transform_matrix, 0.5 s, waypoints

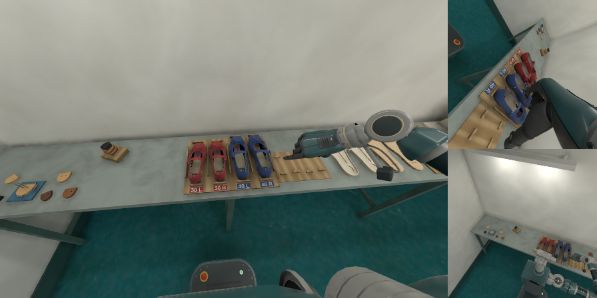R 415 -308 206, 41 -8 -91, 2 100 -7, 70, tips 15 -12 123, 15 101 125, 6 43 74, -10 40 66, -21 39 60. Base. Head -5 50. Camera 128 -12 619, 64 -5 -77, -9 -100 0
matrix: -0.910 0.022 0.414 0.415 -0.010 0.997 -0.075 -0.308 -0.414 -0.073 -0.907 0.206; gripper: 0.070; thumb: 0.015 -0.012 0.123; index: 0.015 0.101 0.125; middle: 0.006 0.043 0.074; ring: -0.010 0.040 0.066; little: -0.021 0.039 0.060
base: 0.000 0.000 0.000
head: -0.087 0.873

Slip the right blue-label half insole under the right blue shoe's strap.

matrix: -0.901 0.013 0.434 0.404 0.012 1.000 -0.005 -0.313 -0.434 0.001 -0.901 0.211; gripper: 0.069; thumb: 0.016 -0.012 0.122; index: 0.015 0.105 0.123; ring: -0.010 0.041 0.065; little: -0.021 0.039 0.059
head: -0.089 0.874
